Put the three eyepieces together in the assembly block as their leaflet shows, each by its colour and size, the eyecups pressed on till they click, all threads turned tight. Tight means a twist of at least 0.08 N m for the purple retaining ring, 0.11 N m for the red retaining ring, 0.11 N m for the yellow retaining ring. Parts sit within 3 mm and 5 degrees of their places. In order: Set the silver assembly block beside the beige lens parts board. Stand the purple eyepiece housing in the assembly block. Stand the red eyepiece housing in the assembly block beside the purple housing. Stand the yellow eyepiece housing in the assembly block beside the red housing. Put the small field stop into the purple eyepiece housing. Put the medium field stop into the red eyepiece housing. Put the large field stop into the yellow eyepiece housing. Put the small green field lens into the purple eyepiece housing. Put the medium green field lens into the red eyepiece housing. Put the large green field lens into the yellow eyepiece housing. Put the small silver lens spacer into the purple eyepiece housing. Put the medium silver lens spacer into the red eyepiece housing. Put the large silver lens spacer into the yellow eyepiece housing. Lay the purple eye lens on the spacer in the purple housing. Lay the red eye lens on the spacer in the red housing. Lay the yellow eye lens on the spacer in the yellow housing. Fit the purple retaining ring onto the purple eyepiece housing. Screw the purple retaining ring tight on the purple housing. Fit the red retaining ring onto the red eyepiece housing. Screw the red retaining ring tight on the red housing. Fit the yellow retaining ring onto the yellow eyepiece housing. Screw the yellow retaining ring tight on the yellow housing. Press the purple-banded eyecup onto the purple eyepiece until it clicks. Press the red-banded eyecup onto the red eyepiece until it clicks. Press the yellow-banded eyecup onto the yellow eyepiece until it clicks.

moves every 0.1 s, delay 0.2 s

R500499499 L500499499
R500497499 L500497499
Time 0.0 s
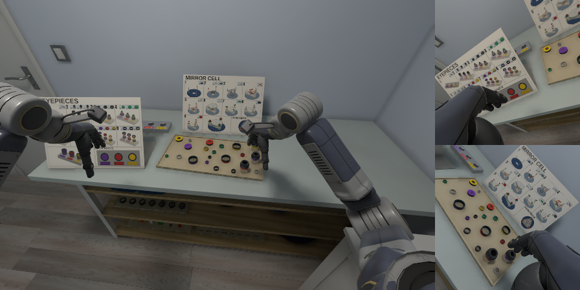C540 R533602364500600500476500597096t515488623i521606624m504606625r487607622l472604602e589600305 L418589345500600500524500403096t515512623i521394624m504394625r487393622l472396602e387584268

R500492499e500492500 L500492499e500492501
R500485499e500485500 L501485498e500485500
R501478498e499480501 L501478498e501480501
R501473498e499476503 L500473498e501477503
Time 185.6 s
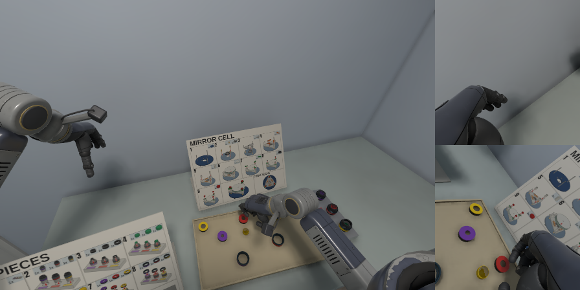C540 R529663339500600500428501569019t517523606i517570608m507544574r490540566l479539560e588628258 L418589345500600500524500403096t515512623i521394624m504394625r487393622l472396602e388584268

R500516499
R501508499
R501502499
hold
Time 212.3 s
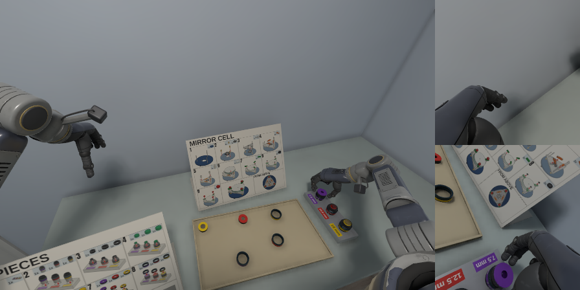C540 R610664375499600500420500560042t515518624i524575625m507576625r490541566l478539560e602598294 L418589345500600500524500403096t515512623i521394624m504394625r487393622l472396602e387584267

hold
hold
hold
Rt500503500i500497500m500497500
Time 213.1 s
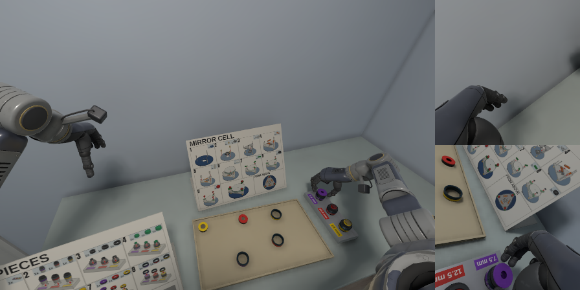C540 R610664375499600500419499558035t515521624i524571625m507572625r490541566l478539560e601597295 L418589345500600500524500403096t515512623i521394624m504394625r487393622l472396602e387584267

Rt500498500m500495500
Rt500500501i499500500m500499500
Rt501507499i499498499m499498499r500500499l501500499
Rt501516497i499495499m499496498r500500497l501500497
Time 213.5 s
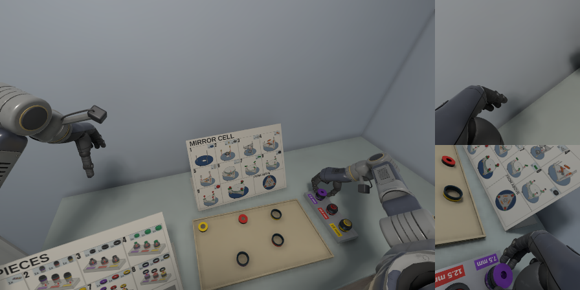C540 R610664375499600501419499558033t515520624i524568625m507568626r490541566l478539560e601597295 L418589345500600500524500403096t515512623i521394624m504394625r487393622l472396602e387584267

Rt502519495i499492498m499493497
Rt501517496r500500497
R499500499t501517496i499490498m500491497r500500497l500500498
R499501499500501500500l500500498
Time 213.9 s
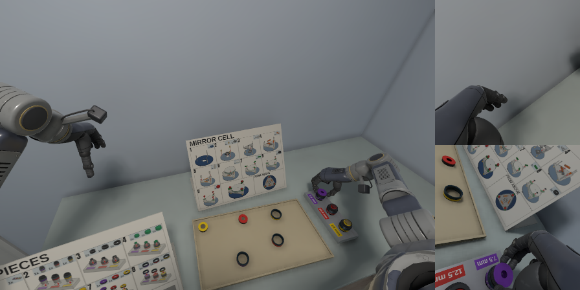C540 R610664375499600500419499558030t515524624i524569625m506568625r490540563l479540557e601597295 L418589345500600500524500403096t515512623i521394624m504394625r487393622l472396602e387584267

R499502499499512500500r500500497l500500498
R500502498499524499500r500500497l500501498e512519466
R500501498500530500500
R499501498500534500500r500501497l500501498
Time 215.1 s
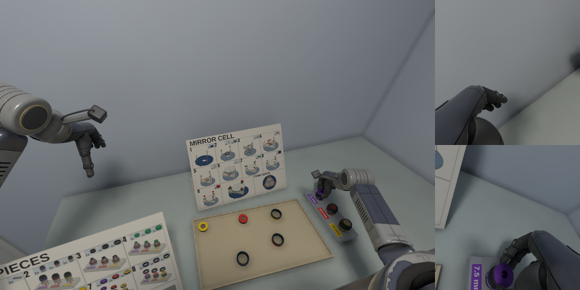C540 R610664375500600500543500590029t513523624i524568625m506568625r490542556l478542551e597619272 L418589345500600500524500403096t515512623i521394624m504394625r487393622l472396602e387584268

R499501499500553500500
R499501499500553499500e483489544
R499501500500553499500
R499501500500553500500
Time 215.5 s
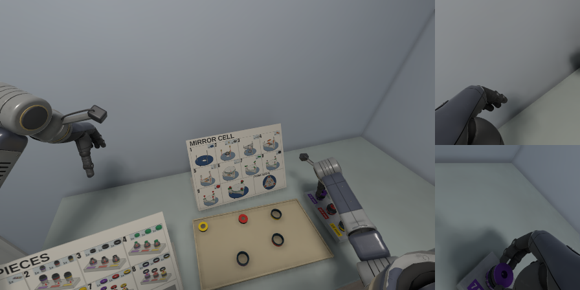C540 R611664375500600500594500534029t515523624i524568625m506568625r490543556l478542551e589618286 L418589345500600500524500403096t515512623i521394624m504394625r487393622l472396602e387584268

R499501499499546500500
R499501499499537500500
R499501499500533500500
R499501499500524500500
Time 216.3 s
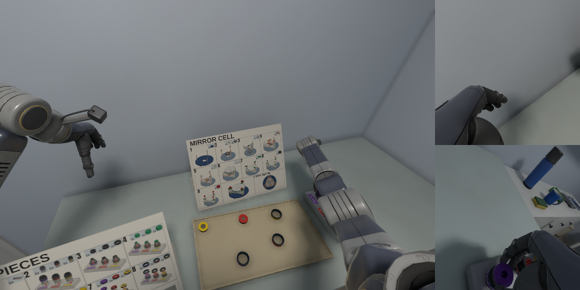C540 R611664375501600499585499448029t514523624i524568625m506568625r490543556l478542551e576602312 L418589345500600500524500403096t515512623i521394624m504394625r487393622l472396602e387584268

Rt501508499i499496499m500496499
R499500499t500499500i500501500m500501500
Rt500498500i500502500m500502500
Rt500497500i500503500m500503500
R500499499500492500500t500496500i500503500m500503500
R500499499500479500500t500496500i500506500m500506500r500499502l500499502e516520477
R500499498500470500500i500504500m500505500r500499504l500499503
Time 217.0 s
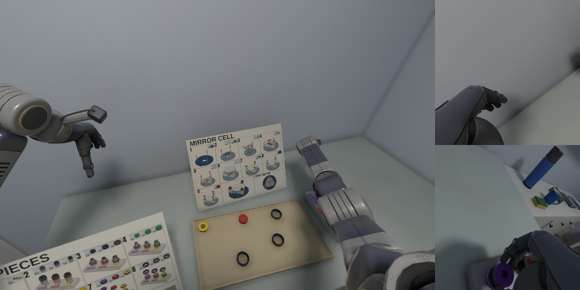C540 R610664375500600500586499449035t514521624i524571626m506571626r490543556l478542551e577603310 L418589345500600500524500403096t515512623i521394624m504394625r487393622l472396602e387584267

R500499498500465501500t501499500r500497505l501498506
R500499498501457501500m500501500r500499506
R499500499501451500500l500500503
R499499499500448500500r500501503l500500502e518517455
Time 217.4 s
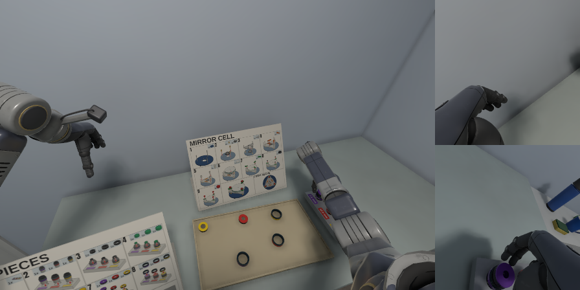C540 R611664375500600500600500495043t515518624i524576626m506576626r490540560l478540555e586615294 L418589345500600500524500403096t515512623i521394624m504394625r487393622l472396602e387584267

R499499499500447500500r500500502l500500502
R499499499500448500500r500500502e517504465
R500499499501449500500
R501499499501452501500r500500501l500499501
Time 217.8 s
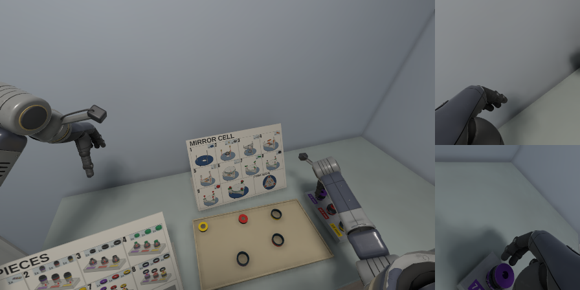C540 R610664375500600499574500567043t515518624i524576626m506576626r490540564l478540558e593620276 L418589345500600500524500403096t515512623i521394624m504394625r487393622l472396602e387584268

R501499499500456501500
R501499499500458501500
R501499500500459501500
R501498500500458500500
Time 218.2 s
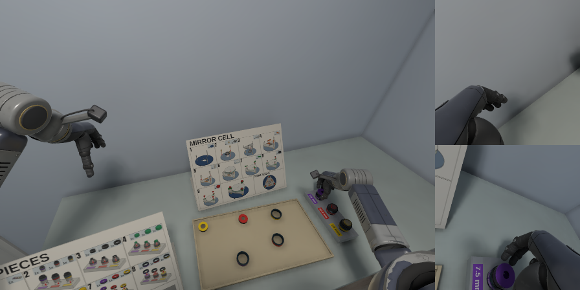C540 R610664375500600500512500599043t515518624i524576626m506576626r490540566l478539560e600616272 L418589345500600500524500403096t515512623i521394624m504394625r487393622l472396602e387584268

R500498499500457500500
R500498499501461501500
R500498500501466501500
R499498499500469500500
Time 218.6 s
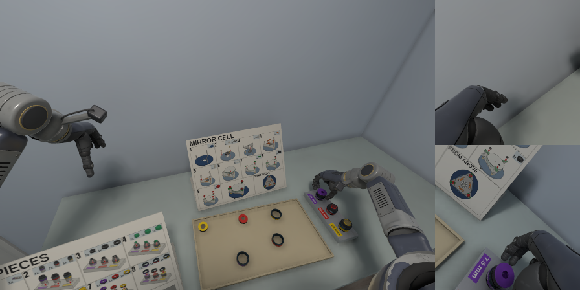C540 R610664375500600499451501587043t515518624i524576626m506576626r490540566l478539560e603608282 L418589345500600500524500403096t515512623i521394624m504394625r487393622l472396602e387584268

R499498499500473500500
R499498499501484500500
hold
hold
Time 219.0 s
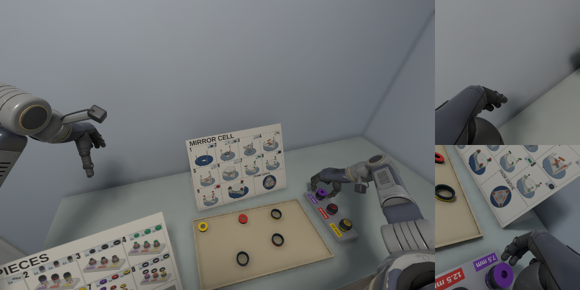C540 R610664375499600500420499559043t515518624i524576626m506576626r490540566l478539560e600598296 L418589345500600500524500403096t515512623i521394624m504394625r487393622l472396602e387584267

hold
hold
Ri499498500m500499500
Rt500505500i499494500m500494500
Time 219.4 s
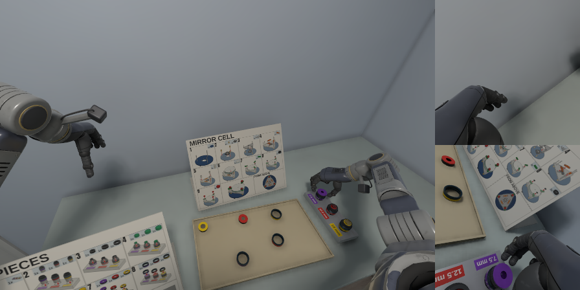C540 R610664375499600500419499558043t515518624i524576626m506576626r490540566l478539560e600598296 L418589345500600500524500403096t515512623i521394624m504394625r487393622l472396602e387584268

hold
Ri500494500m500494500
Rt500504500i500494500m500494500
Rt500499500i500499500m500494500
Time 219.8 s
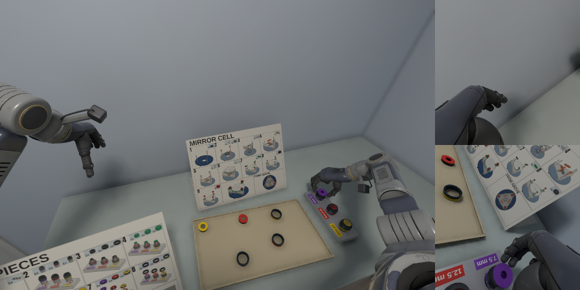C540 R610664375500600500419499558034t515521624i523570626m506571626r490540566l478539560e600598296 L418589345500600500524500403096t515512623i521394624m504394625r487393622l472396602e387584267

Rm500494500
Rt500505499i500496499m500498499
Rt501513498i499492498m500496498r500500498l501501498
Rt501515497i499492498r500500497
Rt501512498i499494499l501501497
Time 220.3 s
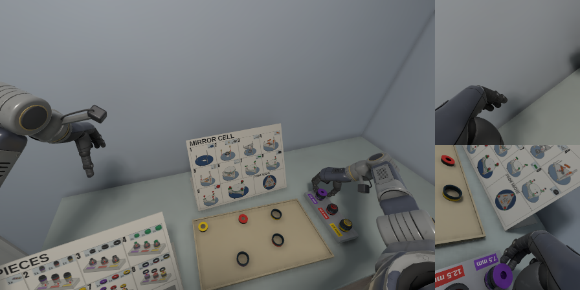C540 R610664375500600500419499558031t515521624i524568626m506567626r490540565l478539559e600598296 L418589345500600500524500403096t515512623i521394624m504394625r487393622l472396602e387584267

R499500498t501513498i499493499m500495498r500500497
R499501498i499492498r500500497l500500498
R499502498500507500500t501513497l500500498
R500502498499519500500t501514497m500494498r500500497l500500498e509516474
R500501498499527500500t502516496i499492498m500494498l500501498
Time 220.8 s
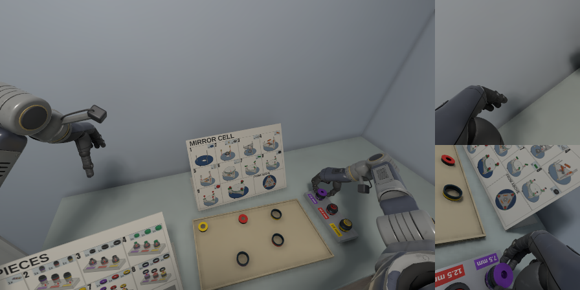C540 R610664375500600500420499559030t515522625i524568626m506567625r490540561l479540556e601600294 L418589345500600500524500403096t515512623i521394624m504394625r487393622l472396602e387584268

R499501498500530500500t502518496i499490498m500493498r500501497l500501498
R498502498500537500500t503518496l500501498
R498502498500543500500m500493497r500501498l500501498e484534470
R498501498500545500500l500501498
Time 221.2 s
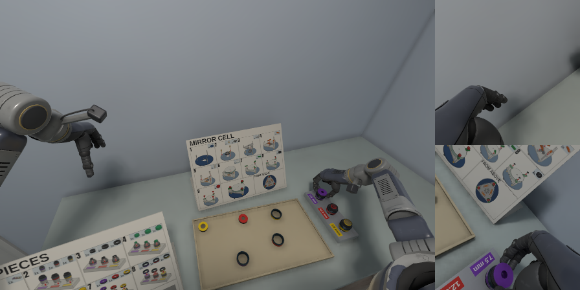C540 R611664375500600500450500587029t514523624i524568626m506567625r490541558l478541553e603609279 L418589345500600500524500403096t515512623i521394624m504394625r487393622l472396602e387584268

R499501499500545499500
R499501499500544499500i498490497r499501499
R499501499500544500500
R498501499500546500500
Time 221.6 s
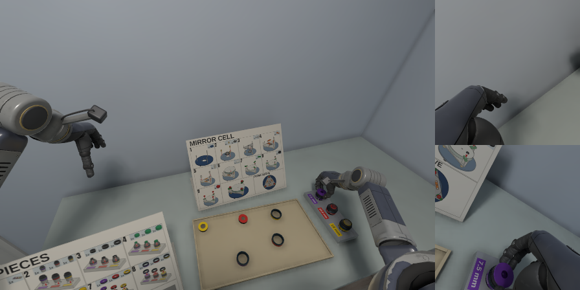C540 R611664375500600500514500599029t514523624i524567626m506567625r490541557l478542551e596620272 L418589345500600500524500403096t515512623i521394624m504394625r487393622l472396602e387584268

R498501499500549500500
R498501499500551499500
R499501499500552499500
R499500499500553499500t505518495m500493498r500501499e486483545
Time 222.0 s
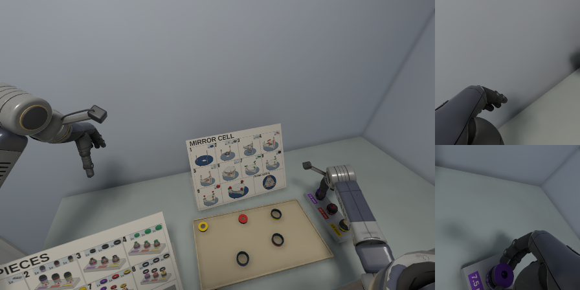C540 R610665375499600500575500566029t514523624i524567625m506567625r490542556l478542551e588623280 L418589345500600500524500403096t515512623i521394624m504394625r487393622l472396602e387584268

R499500500500553500500
R499500500500549500500
R498500500500540500500
R499500500500534500500
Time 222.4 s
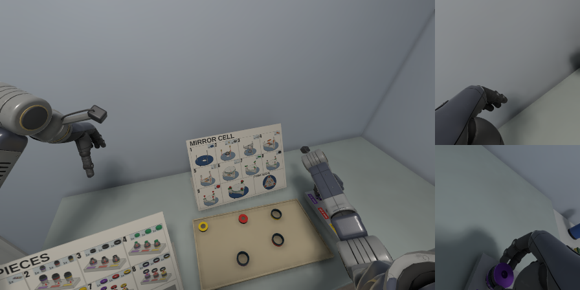C540 R611665375500600500600500494029t515523624i524567625m506567625r490543556l478542551e581614299 L418589345500600500524500403096t515512623i521394624m504394625r487393622l472396602e387584268

R499500500500529500500
R499500500500516500500
R499500500500505500500
R499500500
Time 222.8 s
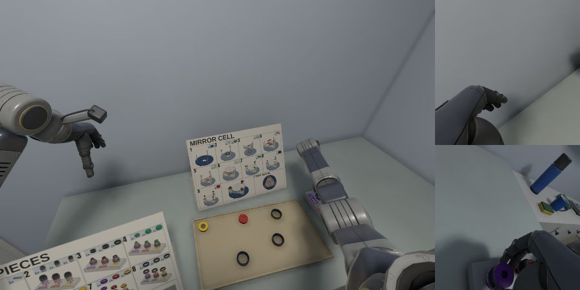C540 R611665375501600500586499449029t515523624i524568625m506567625r490543556l478542551e575603312 L418589345500600500524500403096t515512623i521394624m504394625r487393622l472396602e388584268

hold
Rt502511498i499493499m500496499
Rt500503500i500498500m500499500
Rt500499500i500501500m500501500
R499500500t500498500i500502500m500502500
Rt501497500i500503500m500503500
Rt501495500i500507500m500506500r500500501l500500501
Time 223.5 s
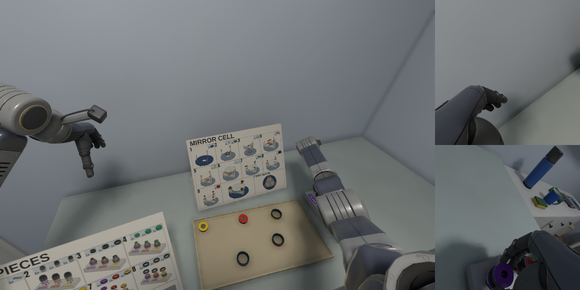C540 R611665375501600499585499448032t515521624i524569626m506568625r490543556l478542551e574602312 L418589345500600500524500403096t515512623i521394624m504394625r487393622l472396602e387584268

Rt500497500m500507500r500498504l501498503
Ri500504499r500497505l500499503
Rm500502500r500498506l501498505
Rl500499503
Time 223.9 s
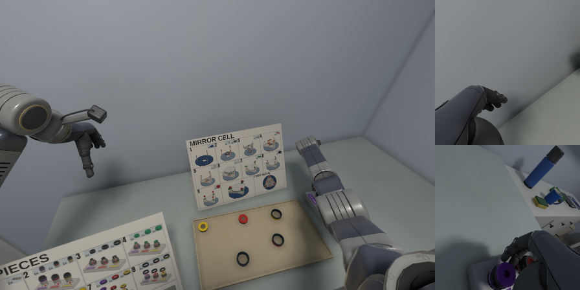C540 R610665375500600500585499448043t515517624i524576626m506575625r490542558l478541553e574602312 L418589345500600500524500403096t515512623i521394624m504394625r487393622l472396602e387584267

Rl500500502
R500498499r500500502l500500502
R500497499500496500500r500500502
R500497499500484500500r500500502
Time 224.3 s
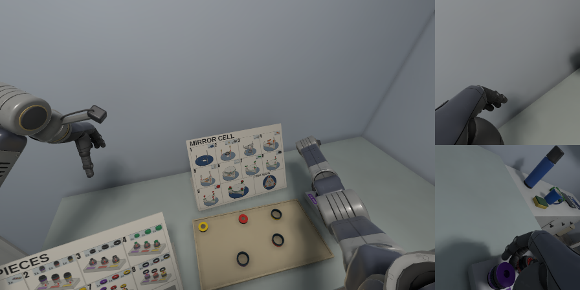C540 R610665375500600500585499448044t515517624i524576625m506576625r490540563l478540556e574602312 L418589345500600500524500403096t515512623i521394624m504394625r487393622l472396602e387584267

R500499498500473500500r500500502l501500502
R500499497500468500500e518527466
R500499498501460500500
R499500498500452501500l500499501
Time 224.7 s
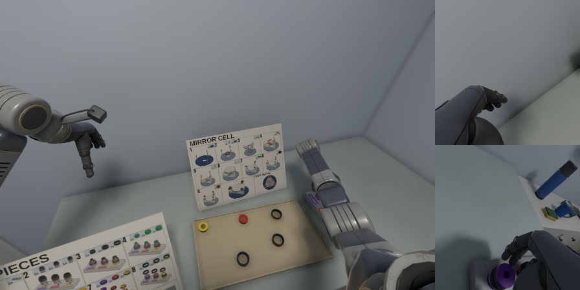C540 R610664375500600499597499474044t515517624i524576625m506576625r490540565l479540559e580612301 L418589345500600500524500403096t515512623i521394624m504394625r487393622l472396602e387584267

R499499499500449501500
R499499499501448500500e514515459
R499499499501449500500
R499499499500450500500
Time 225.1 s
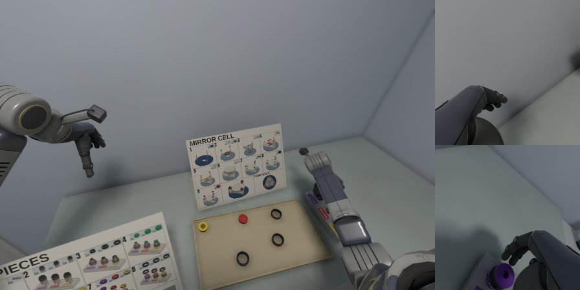C540 R610664375500600500590500545044t515517624i524576625m506576625r490540566l479539560e587622282 L418589345500600500524500403096t515512623i521394624m504394625r487393622l472396602e387584268

R500499499500451500500e517495481
R501499499501453500500
R502499499501455501500
R501499499500457501500
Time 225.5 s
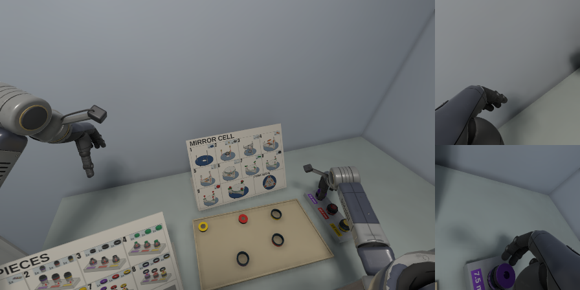C540 R610664375501600500535500594044t515517624i524576625m506576625r490540566l478539560e594622272 L418589345500600500524500403096t515512623i521394624m504394625r487393622l472396602e387584268

R501499499500457500500
R501499500500456500500
R500498500500458501500
R499498500500463501500
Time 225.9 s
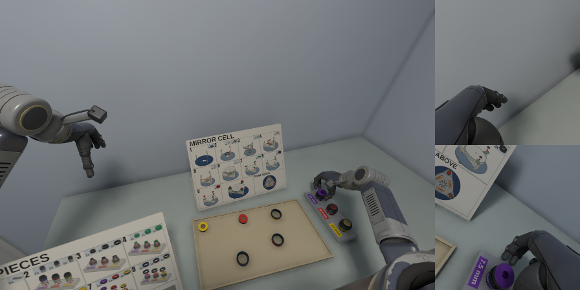C540 R610665375500600500470500595044t515517624i524576625m506576625r490540566l478539560e600613278 L418589345500600500524500403096t515512623i521394624m504394625r487393622l472396602e387584268

R499498499501468500500
R499498499501471500500
R499498499500482500500
R499498499500494500500
